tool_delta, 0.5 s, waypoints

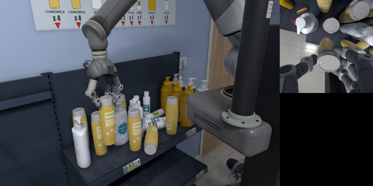R -152 295 759, 2 100 2, 65 -2 76, 51, tips 0 -33 175, 30 24 176, 0 42 178, -30 23 176. Base. Camera 601, -1 33 94, 100 3 0

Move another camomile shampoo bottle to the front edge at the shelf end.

R492465554501501495486t500526492i500494498m500470494r500494498 B500500501
